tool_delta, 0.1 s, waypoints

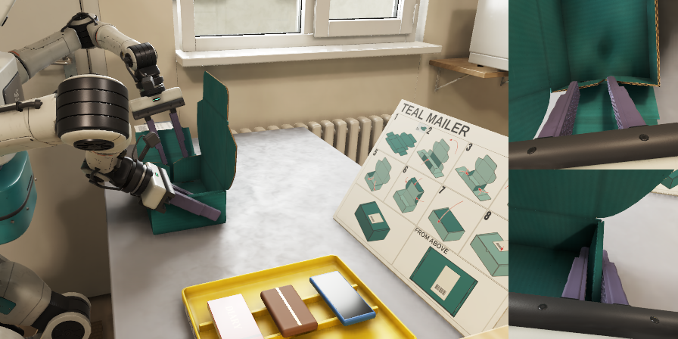R -91 468 864, 78 56 27, 33 0 -95, 15. L -206 419 1073, 27 95 -13, -91 21 -36, 44. Base. Camera 500, 0 39 92, 100 0 0

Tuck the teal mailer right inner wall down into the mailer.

R491504507498503500499 L496502510498499500501 B500500500
